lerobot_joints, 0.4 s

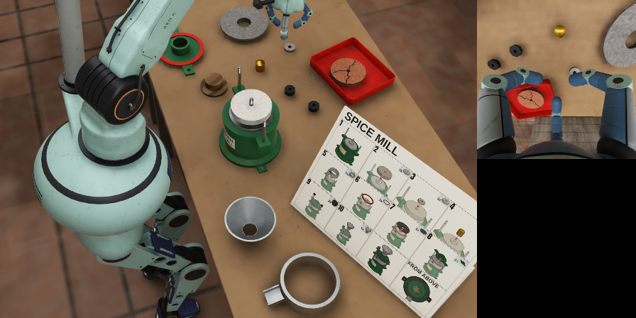R joints -25 35 87 -5 51 -32, 490 238 141, -1 -1 -100, 51 86 -1, 44, tips 0 -31 134, 25 15 132, -25 15 132. Torso joints 269. Base. Camera -63 -894 1275, 20 54 -82, 94 -34 0
{"j1.pos": -25.3, "j2.pos": 35.2, "j3.pos": 86.9, "j4.pos": -4.6, "j5.pos": 51.0, "j6.pos": -31.6, "grip.pos": 31, "thumb_x.pos": 0.0, "thumb_y.pos": -31.5, "thumb_z.pos": 133.8, "index_x.pos": 25.3, "index_y.pos": 14.5, "index_z.pos": 132.1, "middle_x.pos": -25.4, "middle_y.pos": 15.0, "middle_z.pos": 132.0, "t1.pos": 269.3, "forward.pos": 0.0, "left.pos": 0.0, "turn_left.pos": 0.0}

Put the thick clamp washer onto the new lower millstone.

{"j1.pos": -27.4, "j2.pos": 49.6, "j3.pos": 71.0, "j4.pos": -4.7, "j5.pos": 52.2, "j6.pos": -29.5, "grip.pos": 33, "thumb_x.pos": 0.0, "thumb_y.pos": -31.5, "thumb_z.pos": 132.8, "index_x.pos": 27.3, "index_y.pos": 15.0, "index_z.pos": 132.7, "middle_x.pos": -27.5, "middle_y.pos": 15.6, "middle_z.pos": 132.5, "t1.pos": 269.3, "forward.pos": -0.2, "left.pos": 0.0, "turn_left.pos": 0.0}
